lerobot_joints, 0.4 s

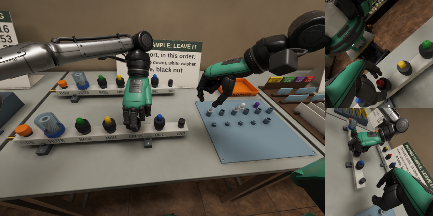R joints 74 103 -46 137 106 -62 4, 371 -260 175, 0 0 -100, 82 57 0, 13, tips 15 27 124, 15 66 125, 6 44 74, -10 40 66, -22 39 60. L joints 109 -2 -101 62 130 -111 -133, 427 -44 99, 1 0 -100, 95 -32 1, 40, tips 15 -20 124, 24 -75 125, 6 -75 125, -10 -40 66, -21 -39 59. Torso joints 221. Base. Head -19 36. Camera 149 -29 409, 67 -26 -69, -32 -95 5
{"right_j1.pos": 73.7, "right_j2.pos": 102.6, "right_j3.pos": -45.7, "right_j4.pos": 137.5, "right_j5.pos": 106.0, "right_j6.pos": -62.2, "right_j7.pos": 4.0, "right_grip.pos": 13, "right_thumb_x.pos": 14.7, "right_thumb_y.pos": 27.2, "right_thumb_z.pos": 124.5, "right_index_x.pos": 15.4, "right_index_y.pos": 66.0, "right_index_z.pos": 125.3, "right_middle_x.pos": 6.5, "right_middle_y.pos": 43.9, "right_middle_z.pos": 73.9, "right_ring_x.pos": -9.8, "right_ring_y.pos": 40.1, "right_ring_z.pos": 66.1, "right_little_x.pos": -21.5, "right_little_y.pos": 38.9, "right_little_z.pos": 59.8, "left_j1.pos": 108.9, "left_j2.pos": -1.6, "left_j3.pos": -101.2, "left_j4.pos": 62.4, "left_j5.pos": 130.2, "left_j6.pos": -111.1, "left_j7.pos": -132.7, "left_grip.pos": 42, "left_thumb_x.pos": 15.2, "left_thumb_y.pos": -20.1, "left_thumb_z.pos": 124.2, "left_index_x.pos": 23.5, "left_index_y.pos": -75.1, "left_index_z.pos": 125.4, "left_middle_x.pos": 5.9, "left_middle_y.pos": -75.5, "left_middle_z.pos": 125.0, "left_ring_x.pos": -10.0, "left_ring_y.pos": -39.8, "left_ring_z.pos": 65.7, "left_little_x.pos": -21.1, "left_little_y.pos": -38.7, "left_little_z.pos": 59.2, "t1.pos": 221.1, "forward.pos": 0.0, "left.pos": 0.0, "turn_left.pos": 0.0, "pan.pos": -18.9, "tilt.pos": 35.5}

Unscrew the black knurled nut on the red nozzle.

{"right_j1.pos": 73.9, "right_j2.pos": 102.7, "right_j3.pos": -45.5, "right_j4.pos": 137.4, "right_j5.pos": 106.3, "right_j6.pos": -62.4, "right_j7.pos": 4.0, "right_grip.pos": 13, "right_thumb_x.pos": 14.5, "right_thumb_y.pos": 27.3, "right_thumb_z.pos": 124.4, "right_index_x.pos": 15.0, "right_index_y.pos": 65.8, "right_index_z.pos": 125.3, "right_middle_x.pos": 5.6, "right_middle_y.pos": 43.9, "right_middle_z.pos": 74.0, "right_ring_x.pos": -9.8, "right_ring_y.pos": 40.1, "right_ring_z.pos": 65.5, "right_little_x.pos": -21.3, "right_little_y.pos": 38.9, "right_little_z.pos": 59.9, "left_j1.pos": 108.9, "left_j2.pos": -1.5, "left_j3.pos": -102.8, "left_j4.pos": 62.9, "left_j5.pos": 130.6, "left_j6.pos": -109.6, "left_j7.pos": -133.3, "left_grip.pos": 46, "left_thumb_x.pos": 15.1, "left_thumb_y.pos": -16.4, "left_thumb_z.pos": 124.0, "left_index_x.pos": 23.5, "left_index_y.pos": -76.4, "left_index_z.pos": 125.6, "left_middle_x.pos": 5.9, "left_middle_y.pos": -77.0, "left_middle_z.pos": 124.9, "left_ring_x.pos": -10.0, "left_ring_y.pos": -40.1, "left_ring_z.pos": 66.6, "left_little_x.pos": -21.1, "left_little_y.pos": -38.7, "left_little_z.pos": 60.2, "t1.pos": 219.8, "forward.pos": 0.0, "left.pos": 0.0, "turn_left.pos": 0.0, "pan.pos": -18.9, "tilt.pos": 35.5}
